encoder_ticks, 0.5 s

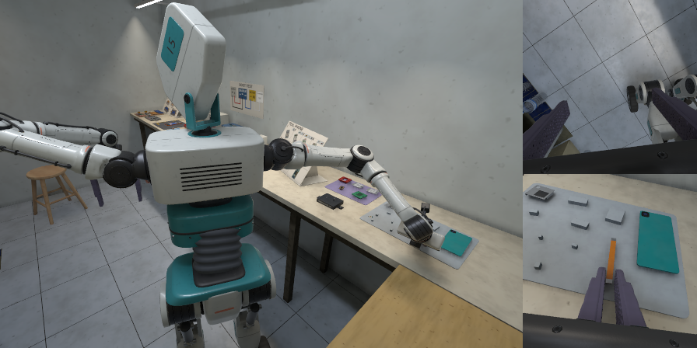R joints 138 96 66 82 136 92 -124, -175 -758 825, 34 -69 -64, -89 -45 1, 14. L joints -5 112 4 138 104 -72 48, 287 326 915, 0 0 -100, 0 -100 0, 128. Torso joints 319. Base. Camera -704 71 1446, 86 -29 -42, -31 -95 2
3617,3138,2795,2985,3597,3089,641,14,1988,3325,2092,3624,3229,1224,2596,128,319,0,0,2048

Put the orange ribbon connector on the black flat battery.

3616,3138,2795,2985,3597,3090,641,8,1988,3325,2092,3624,3229,1224,2596,128,319,0,0,2048
